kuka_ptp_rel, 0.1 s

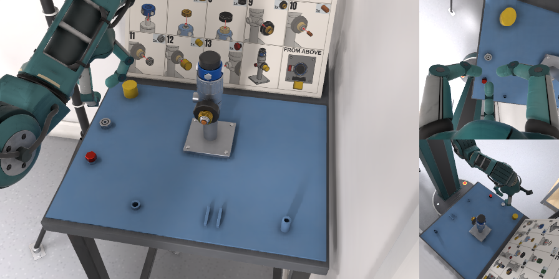R joints 12 30 83 42 -105 107, 544 -23 89, 0 0 -100, -25 -97 0, 30, tips 0 -23 137, 20 12 136, -20 12 137. Torso joints 739. Base. Camera 14 -358 613, 65 16 -74, 23 -97 -1

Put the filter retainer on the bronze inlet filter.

PTP_REL {A1 0.00, A2 0.00, A3 0.20, A4 0.03, A5 -0.14, A6 0.14}
GRIP(30.4)
SET_torso({t1 -9.4})
